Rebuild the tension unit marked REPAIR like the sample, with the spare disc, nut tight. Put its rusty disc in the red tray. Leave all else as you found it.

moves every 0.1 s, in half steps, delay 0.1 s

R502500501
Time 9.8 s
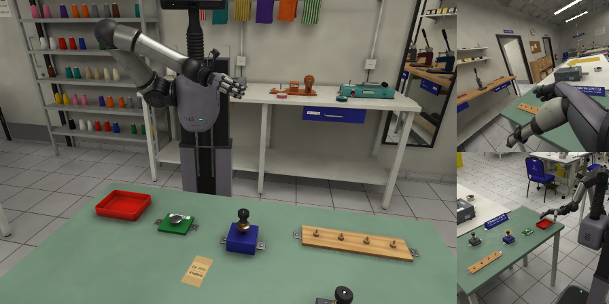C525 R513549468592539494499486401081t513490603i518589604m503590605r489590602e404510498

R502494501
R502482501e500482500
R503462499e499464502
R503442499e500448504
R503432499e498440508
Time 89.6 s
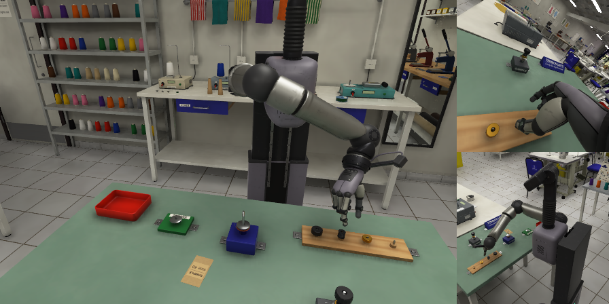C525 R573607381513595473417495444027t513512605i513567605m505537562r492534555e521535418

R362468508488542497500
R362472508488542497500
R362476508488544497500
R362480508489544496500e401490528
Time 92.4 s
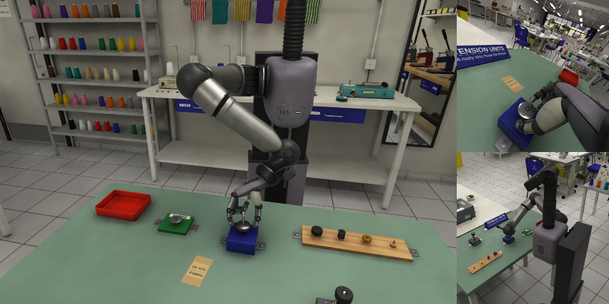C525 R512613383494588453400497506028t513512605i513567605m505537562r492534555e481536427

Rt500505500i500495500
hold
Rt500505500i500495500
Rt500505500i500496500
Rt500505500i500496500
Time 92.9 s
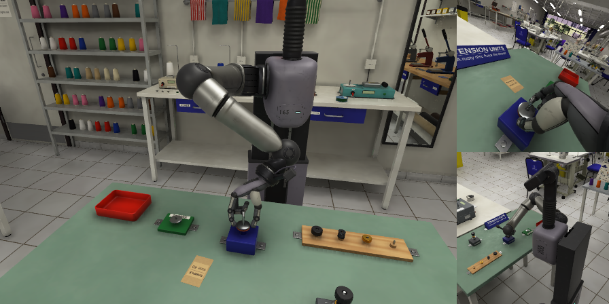C525 R512613383494588453400497506020t513516605i513562605m505537562r492534555e481536427

Rt500505500i500496500
Rt500502499i500498500r500500499
Rm500500499
R502496501m500500498r500500498
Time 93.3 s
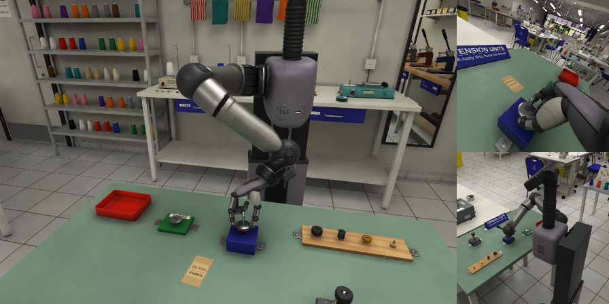C525 R512613383494588453400497506018t513518605i513561606m505537562r492534555e481536427

R502490501t500504499i500496499
R502480501
R502470501
R502466501
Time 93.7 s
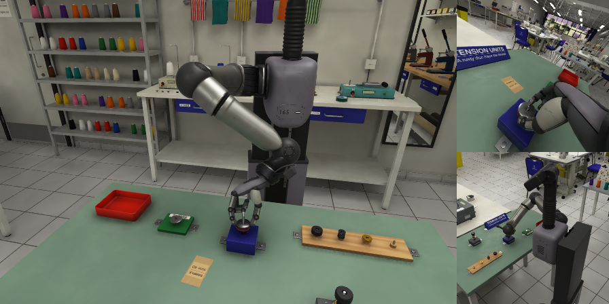C525 R512611383494588453400497506018t513518604i513561605m506537560r492534553e481535427

R502468501
R501476503
hold
hold
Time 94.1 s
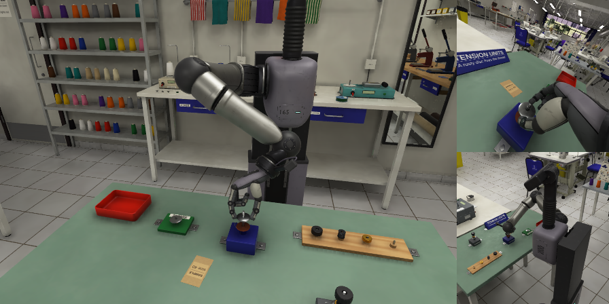C525 R512607383494588453400497506018t513518604i512561605m506537560r492534553e480533428

hold
hold
R503494502
R503490502
R503482502
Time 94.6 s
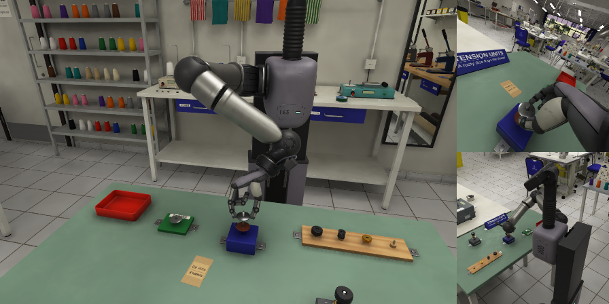C525 R512607383494588453400497506018t513518604i512561605m506537560r492534553e480532428

R502474501
R502466501
R506462501
R526462499500494500500
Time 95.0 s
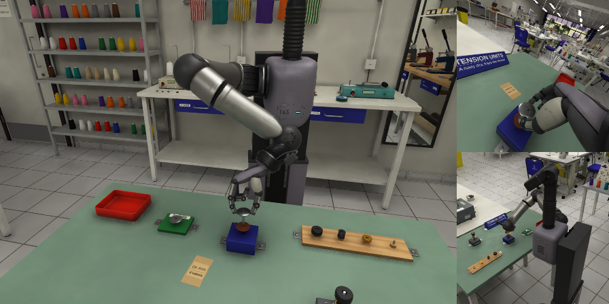C525 R512603383494588453400497506018t513518604i512561605m506537560r492534553e480531429

R552464498500484500500
R588474495500472500500
R617482493500464500500
R636494493500458500500e577500463
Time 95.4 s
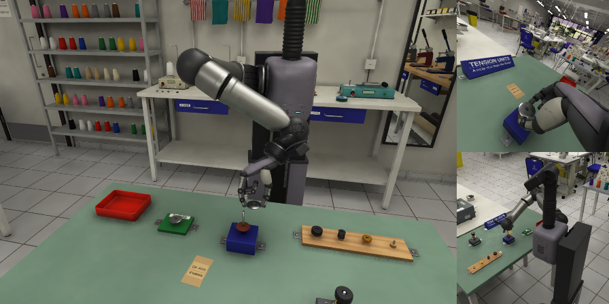C525 R520598382498588452400497497018t513518604i512561605m506537560r492534553e482528428

R645502493500454500500e584506463
R649508494500454500500e587512465
R650512492500452500500
R650516492500452500500
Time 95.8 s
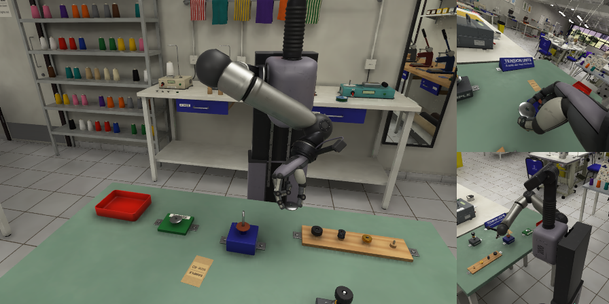C525 R542598381509588453403497474018t513518604i512561605m506537560r492534553e494528423

R650520492500452500500
R649524494498454499500
R647526493499454497500
R647532493499454497500
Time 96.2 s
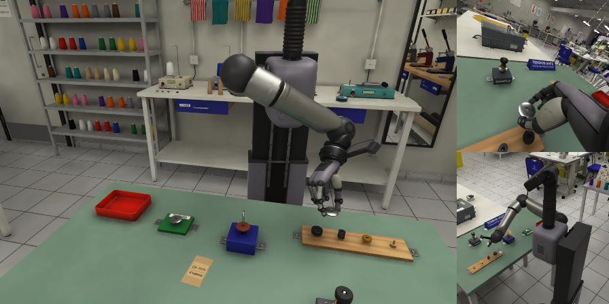C525 R565601380520588457413496451018t513518604i512561605m506537560r492534553e509530419

R646536492500454500500
R641546491500454500500
R634552492500456500500
R614560494498462499500
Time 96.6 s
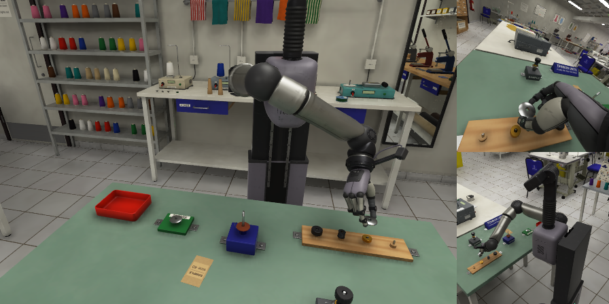C525 R587608378530588463427497432018t513518604i512561605m506537560r492534553e524535418

R591562495498470499500
R559554497
R533544498500490500500
hold
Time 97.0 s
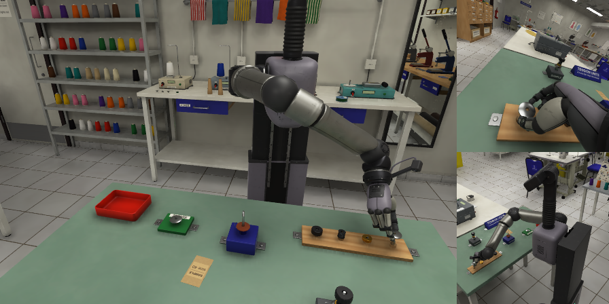C525 R601617378535588468438496421018t513518604i512561605m506537560r492534553e535543419

R504514500
hold
hold
hold
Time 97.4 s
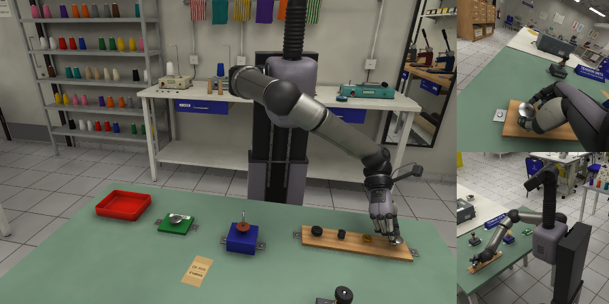C525 R602619377536588469439496421018t513518604i512561605m506537560r492534553e537545420

hold
hold
hold
R497498501
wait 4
R501500503
R502502501
R502506501
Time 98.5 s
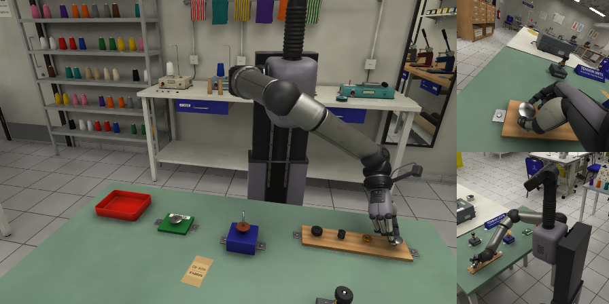C525 R602619377536588469439497421018t513518604i512561605m506537560r492534553e536545420

R502510501
R499512502
R499514502
R499514502
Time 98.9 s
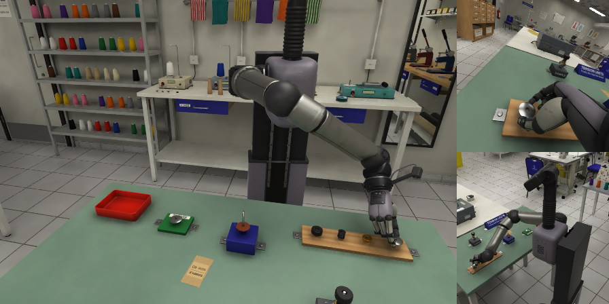C525 R602621377536588469439497421018t513518604i512561605m506537560r492534553e537546420

R499512502e496514500
hold
hold
hold
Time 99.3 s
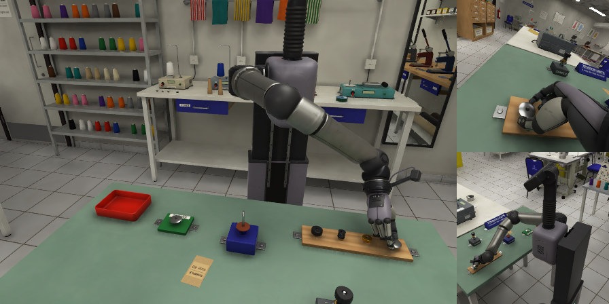C525 R602623377536588469439497421018t513518604i512561605m506537560r492534553e537548420

hold
R502498501t500502500i501497500m500500499r500501499
R502496501t500501500i500499500r500500499
R502490501t500499500i500501500m500500501r500499500
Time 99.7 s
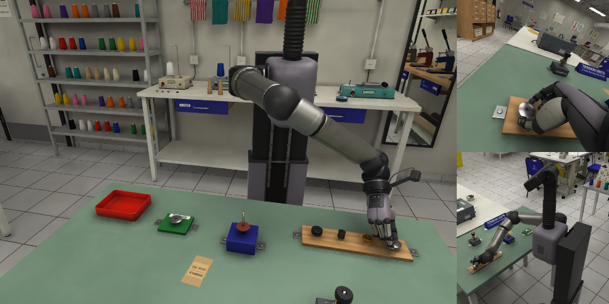C525 R602623377536588469439497421018t513518604i513561605m506537560r492534553e537548420

R501482503t500498500i500502500m500500501r500499501
R499468502t500497500i500504500
R496454502t500496500i500504500
R477440503500506500500t500496500i500504500m500500501r500501501
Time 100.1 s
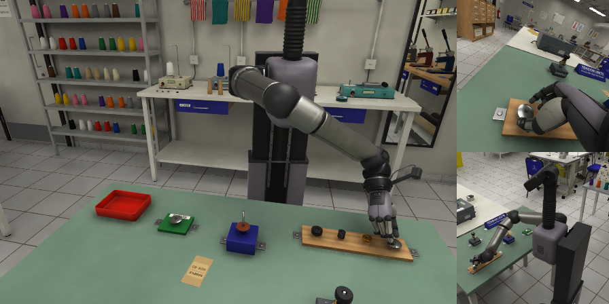C525 R602620377536588469439497421022t513516604i513564605m506537560r492533553e536547420

R451434504500514500500
R417434508500526500500t500498500m500500502r500500501
R390440511500534500500r500500501
R371450511500540500500
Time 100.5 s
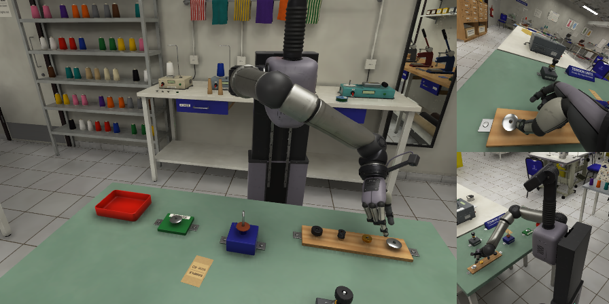C525 R594610378533588466433497426027t512512604i513567605m506537562r492534554e531540419

R364458512500544500500
R360466511500546500500
R357470512500546500500
R357474512500546500500e404480510
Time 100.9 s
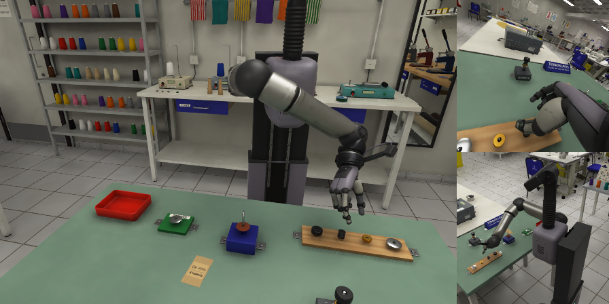C525 R573604379525588459418497443027t512512604i513567605m506537562r492534555e518533418

R357476512500546500500
R357480512500546500500
R357482512500546500500
R357484512501546503500
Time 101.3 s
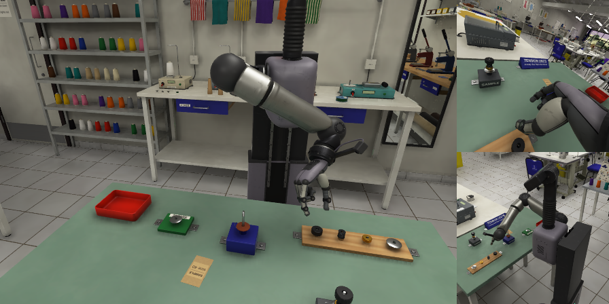C525 R551600380515588454407497464027t512512604i513567605m506537562r492534555e503530420

R357486512501546503500
R358490510502546501500
R362496511500546500500
R377506510500540500500e427512534
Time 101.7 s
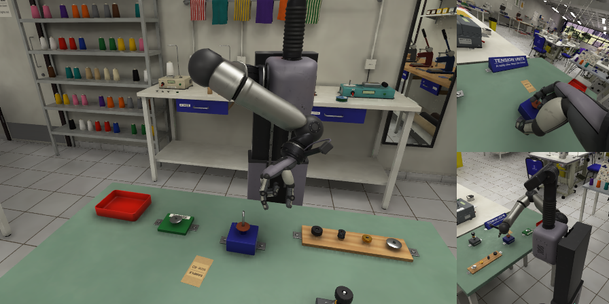C525 R528599382504588452401497487027t512512604i513567605m506537562r492534555e490528425

R397516510500534500500
R432530507499522502500
R463544504
R487554502
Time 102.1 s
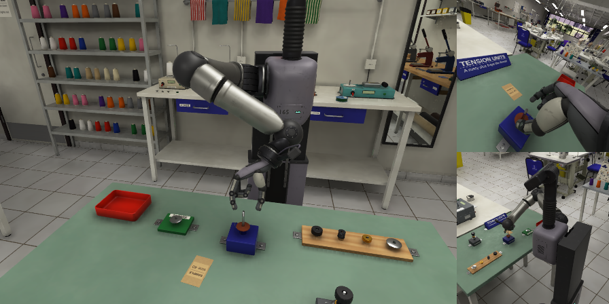C525 R512601383496588452400497505027t512512604i513567605m506537562r492534555e479529429

R499558502
R502554501
R502548501
R502538501
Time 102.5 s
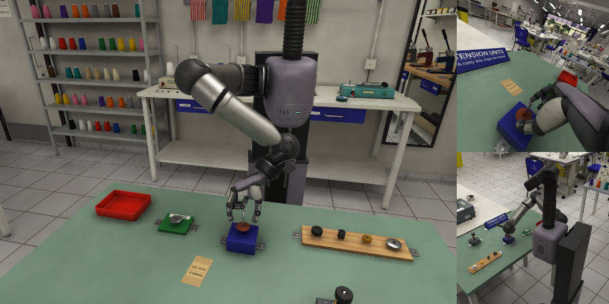C525 R511610383494588452400497506027t512512604i513567605m506537562r492534555e480534428

R502526501
hold
hold
hold
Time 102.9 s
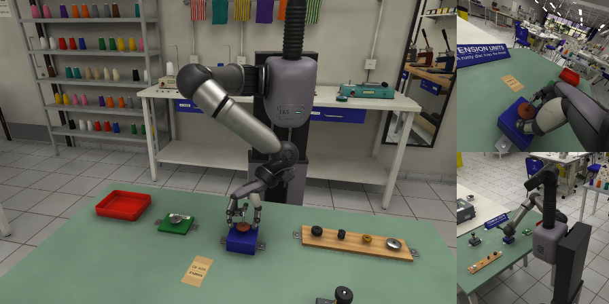C525 R511614383494588452400497506027t512512604i513567605m506537562r492534555e481537426

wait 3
R504498500
hold
hold
R503498502
hold
hold
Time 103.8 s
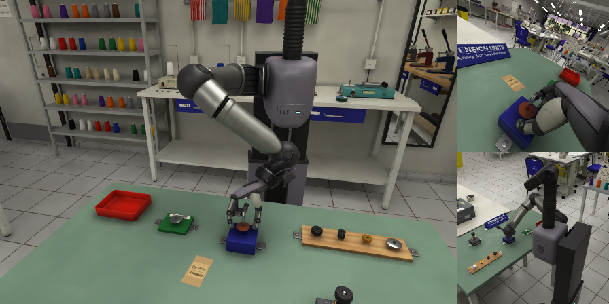C525 R512614383495588452400497506027t512512604i513567605m506537562r492534555e482537426

Rt500505500i500495500
hold
Rt500505500i500495500
Rt500504500i500495500
Rt500504500i500495500
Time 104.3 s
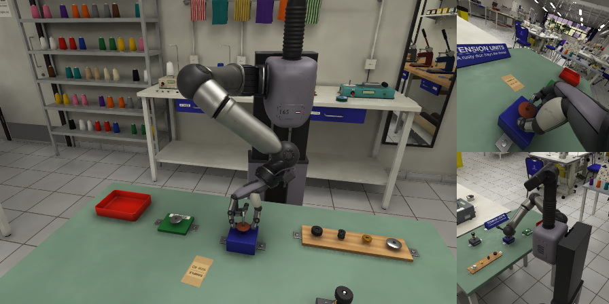C525 R512614383495588452400497506021t512516604i513562605m506537562r492534555e482537426

Rt500504500i500499500
Rt500502499i500497499m500500499
Rm500500498r500500499
R502496501t500503499i500495499r500500498
R502492501t500503500m500500498
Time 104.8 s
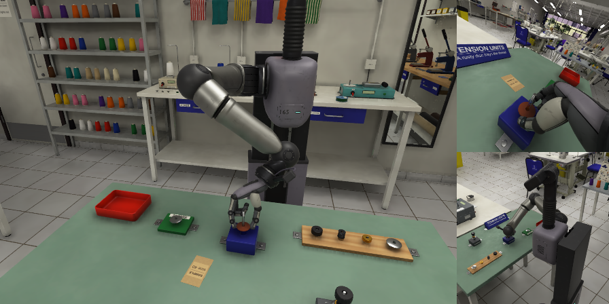C525 R512614383495588452400497506018t512518604i512560605m506537561r492534555e482537426

R502482501
R502470501
R502464501
R503466502
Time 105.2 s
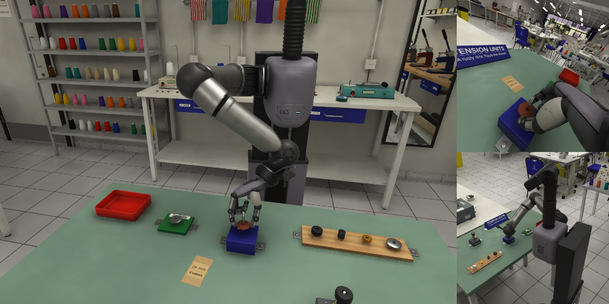C525 R512613383495588452400497506018t512517604i512560605m506537560r492534553e481535427

R503476502
hold
hold
R502496501
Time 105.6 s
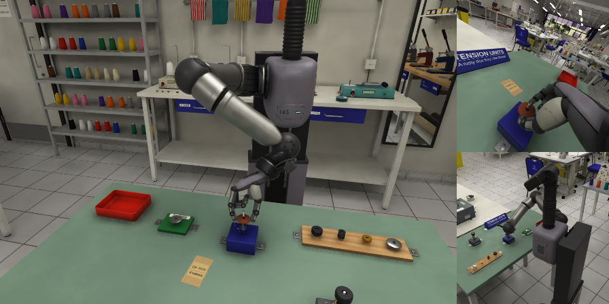C525 R512608383495588452400497506018t512518605i512560605m506537560r492534553e480533428

hold
hold
R502494501
R502490501
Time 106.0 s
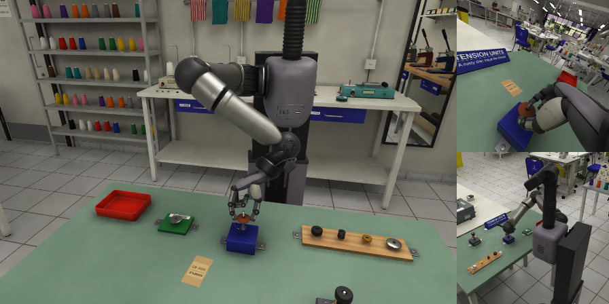C525 R512608383495588452400497506018t512518605i512560605m506537560r492534553e480533428

R502478501
R503470502
R503460502
R498454503
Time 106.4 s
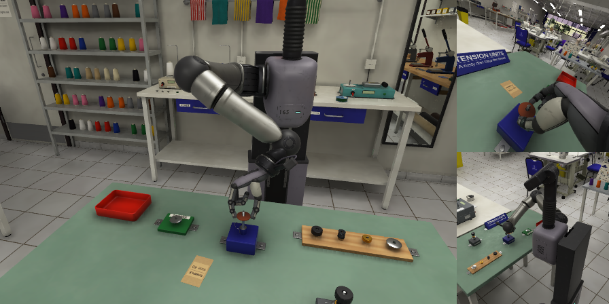C525 R512606383495588452400497506018t512518605i512560605m506537560r492534553e480532428

R481456510503502499500
R454462520507502500500
R422474531512504500500e429492559
R395484541514504499500
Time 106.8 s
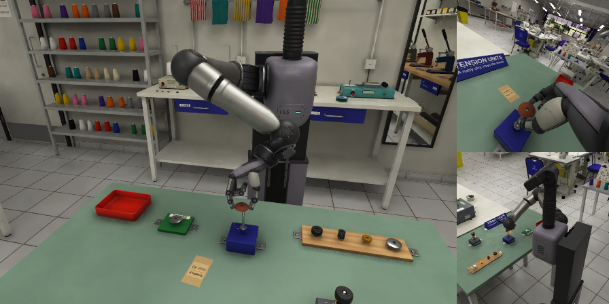C525 R509600384495588453400497506018t512517605i512560605m506537560r492534553e477528432

R378494547517504498500
R369500551517504498500
R368506553519504499500
R367510555519504499500
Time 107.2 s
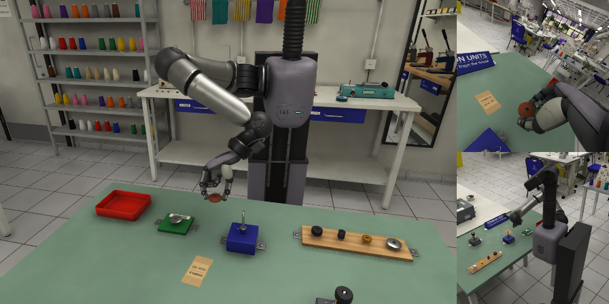C525 R492598390494592461400497508018t512517605i512560605m506537560r492534553e463528445

R368514553519504499500
R368516553519504499500
R368518553519504499500
R368520553519504499500
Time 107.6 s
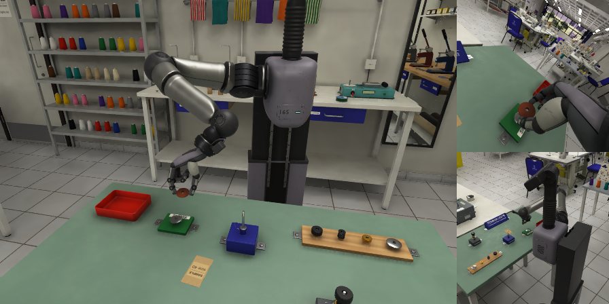C525 R471600399495595470400497509018t512517605i512560605m506537560r492534553e451534463

R368524553519504499500
R368526553517504498500
R369530551517504498500
R374532550516504500500
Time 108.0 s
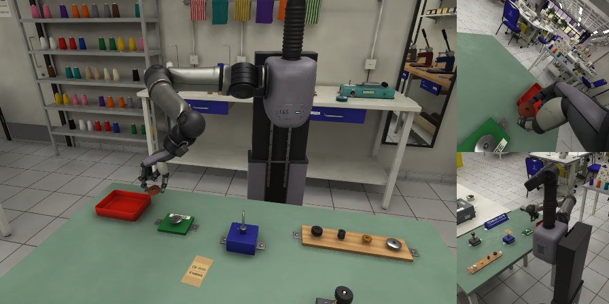C525 R450603407495598479401497511018t512517605i512560605m506537560r492534553e446545481

R387534544516502500500
R406536538513502501500e505530540
R433534528
R458528517506502501500
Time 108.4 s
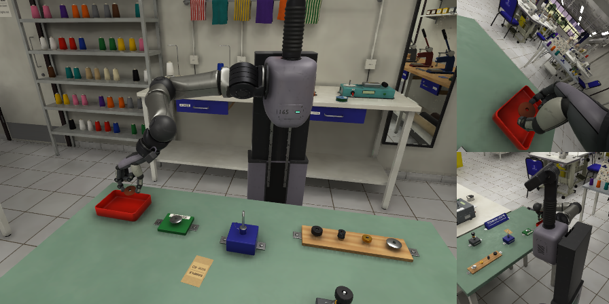C525 R432609414496599488401497512018t512517605i512560605m506537560r492534553e446555491

R479518509
hold
hold
hold
